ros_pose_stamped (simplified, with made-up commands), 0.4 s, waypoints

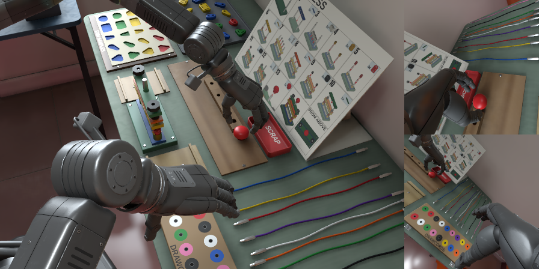R 438 -256 246, 0 0 -100, 97 25 0, 96, tips 15 -12 123, 21 106 124, 4 106 125, -13 107 122, -28 104 102. L 654 64 58, 0 0 -100, -76 65 0, 47, tips 15 -16 124, 24 -78 125, 6 -78 125, -10 -40 66, -22 -39 59. Camera 377 -574 784, 18 64 -74, 96 -28 -1
right_pose: {position: {x: 0.4380, y: -0.2561, z: 0.2459}, orientation: {x: 0.613, y: 0.790, z: -0.001, w: 0.001}}
right_gripper: {position: 0.0960}
right_thumb: {thumb_x: 0.0150, thumb_y: -0.0120, thumb_z: 0.1231}
right_index: {index_x: 0.0211, index_y: 0.1056, index_z: 0.1242}
right_middle: {middle_x: 0.0039, middle_y: 0.1063, middle_z: 0.1253}
right_ring: {ring_x: -0.0125, ring_y: 0.1067, ring_z: 0.1216}
right_little: {little_x: -0.0282, little_y: 0.1044, little_z: 0.1022}
left_pose: {position: {x: 0.6536, y: 0.0637, z: 0.0582}, orientation: {x: -0.420, y: 0.907, z: -0.001, w: 0.002}}
left_gripper: {position: 0.0471}
left_thumb: {thumb_x: 0.0147, thumb_y: -0.0157, thumb_z: 0.1242}
left_index: {index_x: 0.0238, index_y: -0.0779, index_z: 0.1252}
left_middle: {middle_x: 0.0064, middle_y: -0.0777, middle_z: 0.1254}
left_ring: {ring_x: -0.0100, ring_y: -0.0404, ring_z: 0.0660}
left_little: {little_x: -0.0216, little_y: -0.0391, little_z: 0.0593}

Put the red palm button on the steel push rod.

right_pose: {position: {x: 0.4382, y: -0.2564, z: 0.2460}, orientation: {x: 0.614, y: 0.790, z: -0.001, w: 0.001}}
left_pose: {position: {x: 0.6533, y: 0.0653, z: 0.0517}, orientation: {x: -0.420, y: 0.907, z: -0.001, w: 0.002}}
left_gripper: {position: 0.0455}
left_thumb: {thumb_x: 0.0147, thumb_y: -0.0177, thumb_z: 0.1242}
left_index: {index_x: 0.0238, index_y: -0.0769, index_z: 0.1252}
left_middle: {middle_x: 0.0064, middle_y: -0.0767, middle_z: 0.1254}
left_ring: {ring_x: -0.0100, ring_y: -0.0402, ring_z: 0.0655}
left_little: {little_x: -0.0213, little_y: -0.0392, little_z: 0.0593}
